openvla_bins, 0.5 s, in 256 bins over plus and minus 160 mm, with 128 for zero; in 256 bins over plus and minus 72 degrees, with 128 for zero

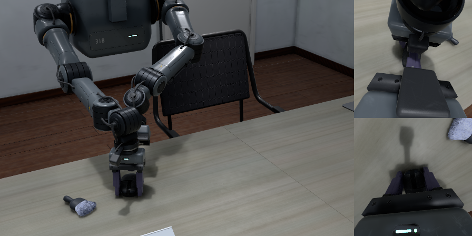R -137 206 1470, 2 94 33, -100 -1 8, 53. L -134 140 1504, -5 92 -40, -100 -1 8, 0. Base. Camera 1557, -2 -91 -41

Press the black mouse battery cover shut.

128 128 128 128 128 128 136 128 137 133 128 128 128 2 128 128 128
